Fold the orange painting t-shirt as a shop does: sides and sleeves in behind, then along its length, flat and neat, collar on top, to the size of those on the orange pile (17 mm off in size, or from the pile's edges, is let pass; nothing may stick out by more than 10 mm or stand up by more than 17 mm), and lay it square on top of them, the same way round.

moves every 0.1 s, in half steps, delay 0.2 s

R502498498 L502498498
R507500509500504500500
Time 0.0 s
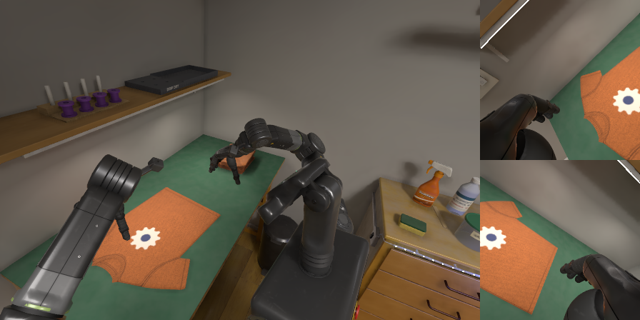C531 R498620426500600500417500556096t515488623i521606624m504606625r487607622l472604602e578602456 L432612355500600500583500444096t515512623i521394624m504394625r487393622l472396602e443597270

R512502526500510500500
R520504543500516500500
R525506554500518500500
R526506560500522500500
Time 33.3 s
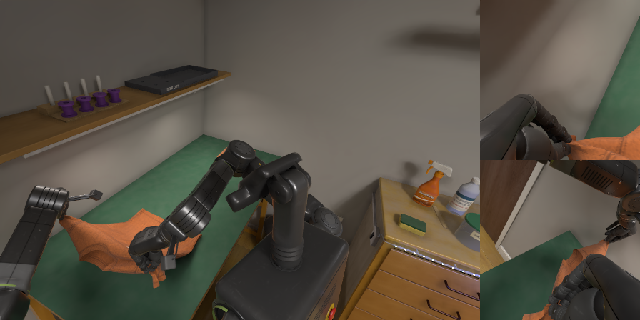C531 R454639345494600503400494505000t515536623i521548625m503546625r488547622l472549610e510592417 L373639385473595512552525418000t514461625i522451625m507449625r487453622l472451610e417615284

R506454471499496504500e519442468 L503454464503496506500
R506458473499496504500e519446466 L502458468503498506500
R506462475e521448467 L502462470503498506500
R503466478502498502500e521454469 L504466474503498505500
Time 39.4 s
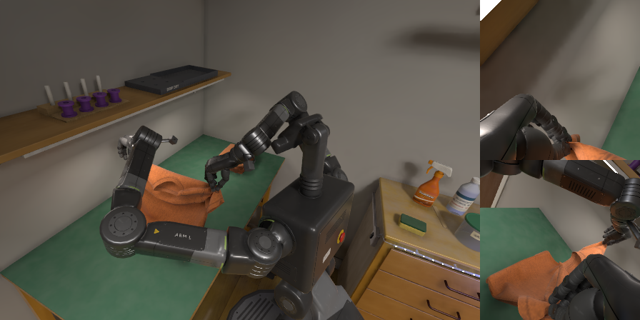C531 R492623415491599504400491501000t515536623i521548625m503546625r488547622l472549610e562571484 L410623453465592516553534422000t514460625i522451625m507449625r487453622l472451610e445609352

R530498561 L530498559
R528498557 L529498555
R527496550 L527498550
R522498544 L522496544
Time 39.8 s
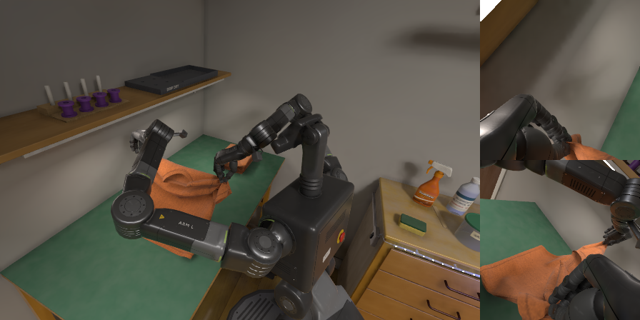C531 R498623428490599504400490500000t515536623i521548625m503546625r488547622l472549610e571577495 L415623465465592515554533423000t514460625i522451625m507449625r487453622l472451610e446607363

R519498535 L519496535
R511498520 L511496520
R505496507 L505498507
hold
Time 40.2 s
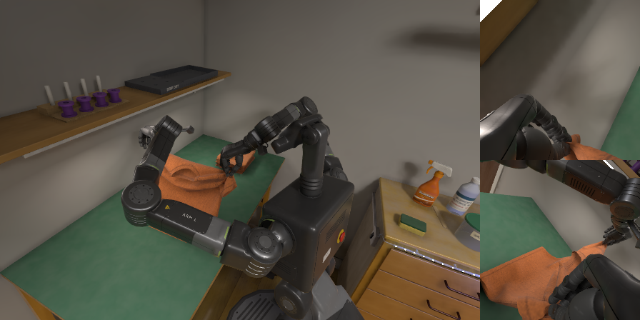C531 R502623436490599504400490500000t515536623i521548625m503546625r488547622l472549610e577580499 L419623473465592515554533423000t514460625i522451625m507449625r487453622l472451610e448607370

hold
hold
hold
hold
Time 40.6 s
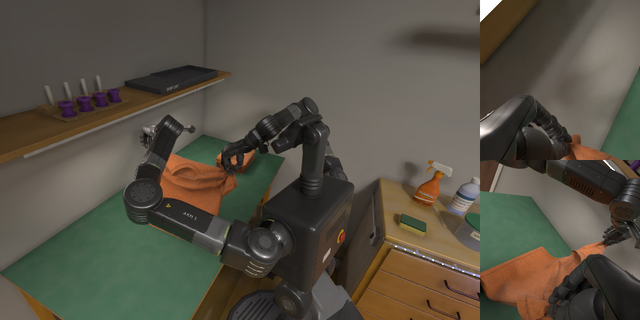C531 R502623437491599504400491500000t515536623i521548625m503546625r488547622l472549610e578580500 L419623474465592516554534423000t514460625i522451625m507449625r487453622l472451610e448607371

hold
hold
hold
hold
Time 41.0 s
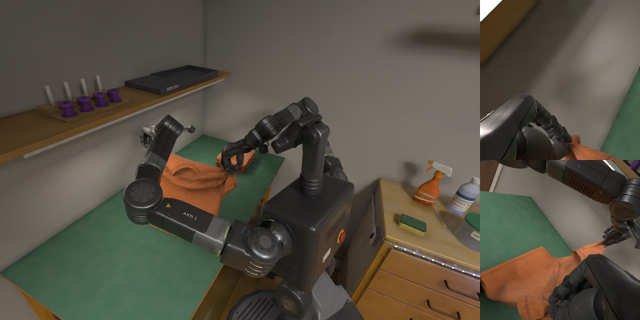C531 R502623437491599504400491500000t515536623i521548625m503546625r488547622l472549610e578580500 L419623474465592516554534423000t514460625i522451625m507449625r487453622l472451610e448607371

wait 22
R507506509 L507504509
R513514520500500498500 L513512520
R518520529 L518520531
R518522533 L520520533500502500500e508500529
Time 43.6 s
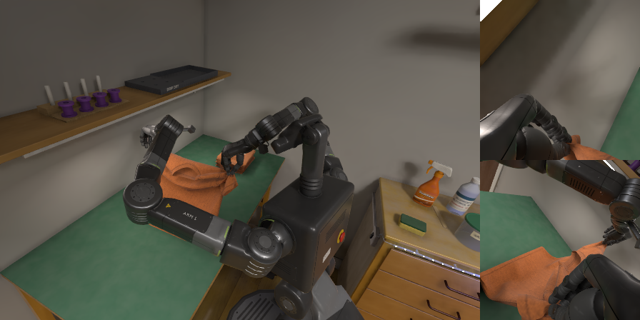C531 R502624438491599504400491500000t515536623i521548625m503546625r488547622l472549610e579581500 L420624474465592516554534423000t514460625i522451625m507449625r487453622l472451610e448607371

R519524535498500498500 L519524535
R519528535 L519526535
R521532537e537528521 L521532537
R521534539500500498500 L523532540500502500500
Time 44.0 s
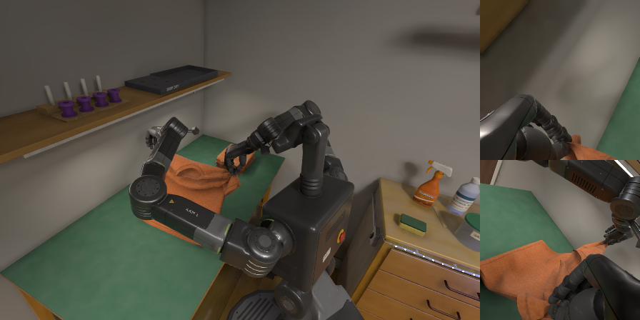C531 R506629445492600503400492500000t515536623i521548625m503546625r488547622l472549610e585587506 L423629482465592516553533422000t514460625i522451625m507449625r487453622l472451610e450608378

R522536542 L522534542
R522538542499500496500 L522540542498502500500
R522542544 L520542541
R522542542 L520542541500502500500
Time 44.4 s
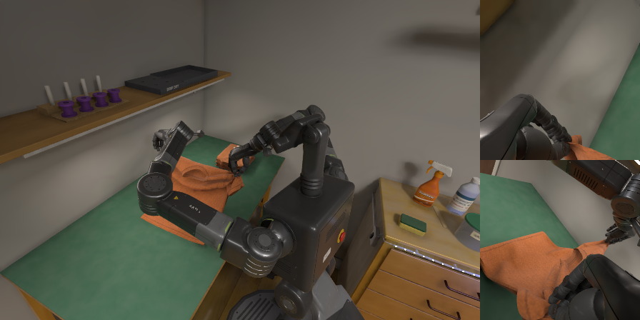C531 R510637454494600503400494500000t515536623i521548625m503546625r488547622l472549610e594594510 L428637491466593516553533422000t514460625i522451625m507449625r487453622l472451610e453612386

R521544539500502498500 L521544539
R521546539499502496500 L523546540500502498500
R521550539499500496500 L521548537499500496500
R521552537499500496500 L519550537499500496500e525520540
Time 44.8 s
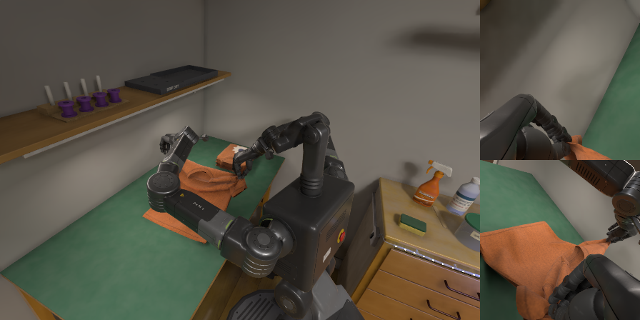C531 R515646463496600502400496501000t515537623i521548625m503546625r488547622l472549610e602603513 L432646499466593515552532421000t514460625i522451625m507449626r487453622l472451610e456617394

R519552535499500496500e538532503 L517550537498500498500
R517552535e536528501 L517552535498502498500
R516550532500500498500 L518550531
R516550531500500498500 L514552528501500496500
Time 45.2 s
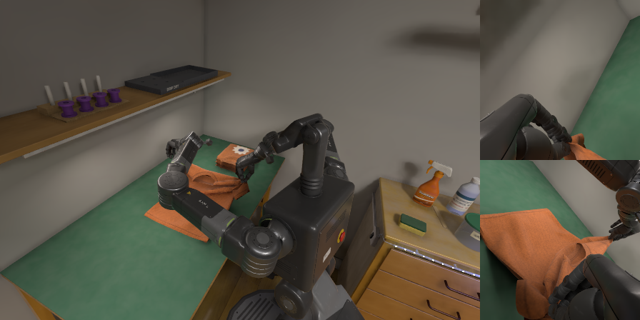C531 R519657471499600500400499501000t515537623i521548625m503546625r488547622l472549610e611610514 L436657508469594514552529420000t514460625i522451625m507449626r487453622l472451610e462621402

R514548528500500498500 L514548528499500496500
R514548528 L514546526499500496500
R515544524 L515544524
R513542522 L511542522500500498500
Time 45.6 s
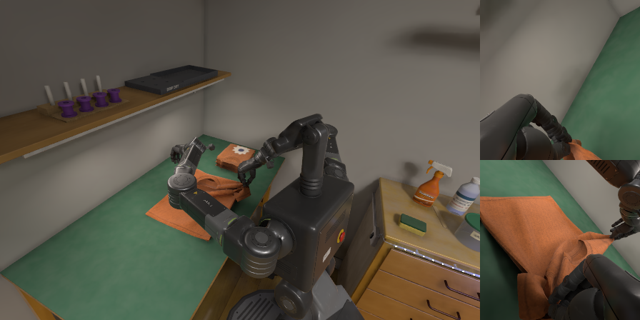C531 R522667476500600500400500501000t515537623i521548625m503546625r488547622l472549610e615615514 L438666513471595513553527419000t514460625i522451625m507449626r487453622l472451610e466626407

R511540520 L509540519498500498500
R510536518 L508536517499500496500
R508532515 L508532513
R506526513 L507526511500500498500
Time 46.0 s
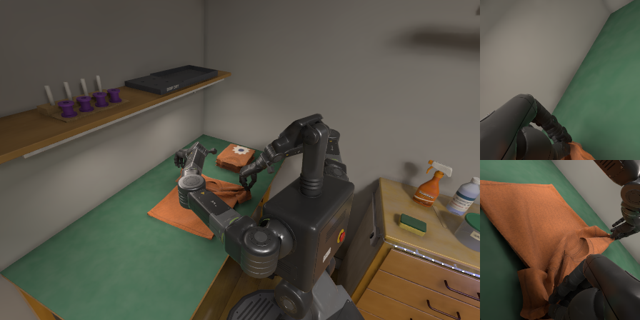C531 R524677482500600500400500501000t515537623i521548625m503546625r488547622l472549610e621620513 L441677519473596512553525419000t514460625i522451625m507449626r487453622l472451610e474632415

R503514506 L505514505
L502502500
hold
R501498496
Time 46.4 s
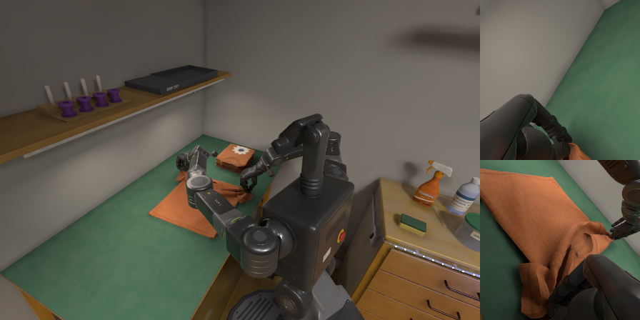C531 R525682485500600500400500501000t515537623i521548625m503546625r488547622l472549610e622622513 L443682521474596512553524419000t514460625i522451625m507449626r487453622l472451610e478634417

hold
hold
hold
R499498496 L501498494
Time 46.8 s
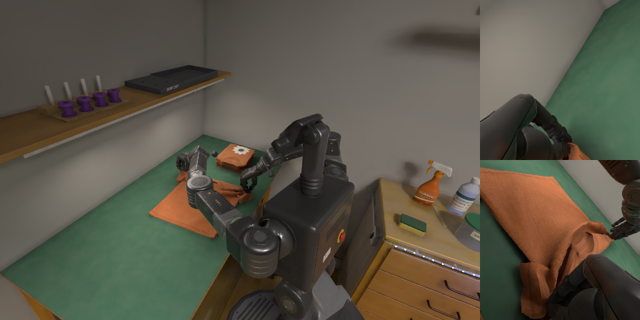C531 R526682485500600500400500501000t515537623i521548625m503546625r488547622l472549610e622622513 L442682521474596512553524419000t514460625i522451625m507449626r487453622l472451610e478634417

hold
L499498496
hold
hold
hold
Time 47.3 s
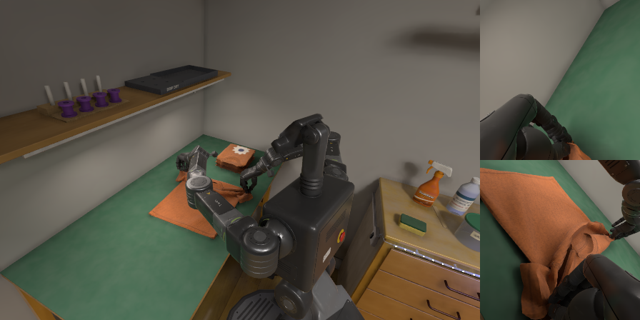C531 R525682485500600500400500501000t515537623i521548625m503546625r488547622l472549610e622622513 L442682521474596512553524419000t514460625i522451625m507449626r487453622l472451610e478634417

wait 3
Rt504534482i497479489m502492494r500501500l500501500 Lt506461479i497521489m498511494r500499500l500499500
Rt502518492i499494496m501504498r499509501l499505500 Lt504479490i499504498m498501497r499491501l499493501
Rt500495500i500515501m500520502r499518501l498523501 Lt502507499i500484502m498488500r499482501l498480501
Rt500482502i500522501m500523502r499521500l500522500 Lt502521500i500477500m499478500r499475500l499478500
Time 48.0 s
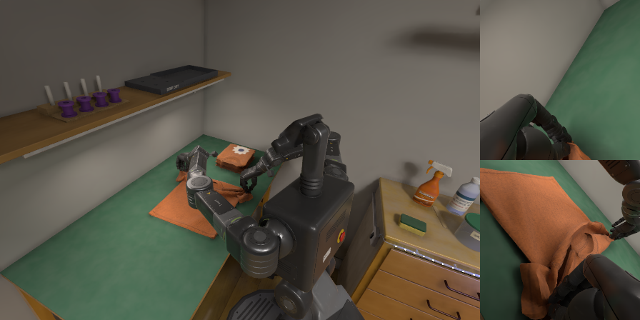C531 R525682485500600500400500501000t515537623i521549625m503546624r488548622l472550610e622622513 L442682521474596512553524419000t513460624i521451625m505449626r487452622l472451610e478634417

Rt500477502i499521500m501521500r501519500 Lt502525501i499478499m499479500r501482500l501480499
Rt500485501i499515499m501512499r501512499l501508499 Lt500517501i499486499m500488500r501490499
Rt500495500i500506499l501506499 Lt500505500i500495499r501496499
Ri500502500 Li500499500
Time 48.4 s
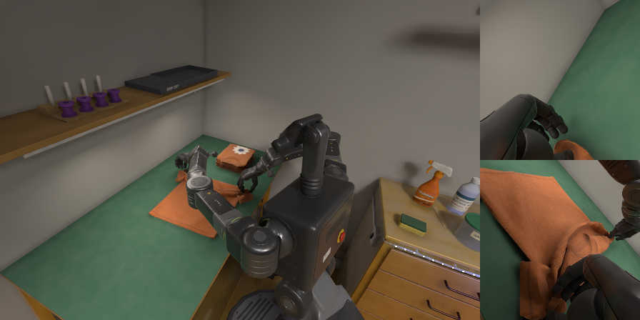C531 R525682485500600500400500501035t515521624i521571626m503571625r487572622l472572610e622622513 L442682521474596512553524419037t515479624i521428625m504427625r487428622l472426610e478634417

Rt500501500 Lr500499500
hold
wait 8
R500492498 L501490496
R500478498 L501476496
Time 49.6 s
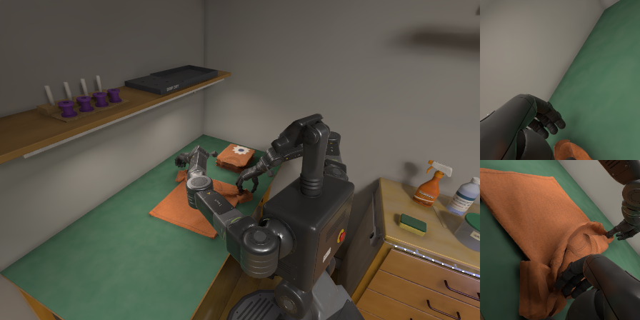C531 R525682485500600500400500501040t515519624i521574625m504574625r488575621l472577609e622622513 L442682521474596512553524419041t515481624i521425625m504425625r487425621l472423610e478634417

R498464498 L501460496
R499454496e500476498 L503448496
R499448496500502500500e502476498 L501444494
R498442498500506500500 L502440488
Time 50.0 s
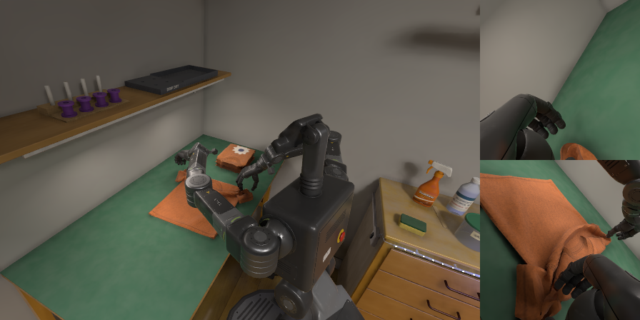C531 R525676485500600500400500501040t515519624i521575625m504574625r488575621l472577609e622620513 L442675521474596512553524419041t515481624i521425625m504425625r487425621l472423610e477631416

R494442499500510500500 L504442482e480466485
R486442500500514500500 L506442473
R480444501500516500500 L507444463
R476446501500514500500 L510448455
